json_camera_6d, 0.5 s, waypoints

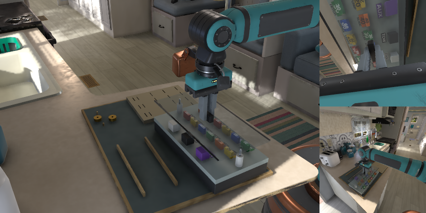R 123 19 896, 2 86 51, -88 26 -39, 13. Camera 608, -3 -86 -51
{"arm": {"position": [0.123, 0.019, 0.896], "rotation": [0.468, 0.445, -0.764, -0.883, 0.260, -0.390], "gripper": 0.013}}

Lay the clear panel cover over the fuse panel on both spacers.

{"arm": {"position": [0.124, 0.027, 0.900], "rotation": [0.468, 0.445, -0.764, -0.884, 0.259, -0.390], "gripper": 0.000}}
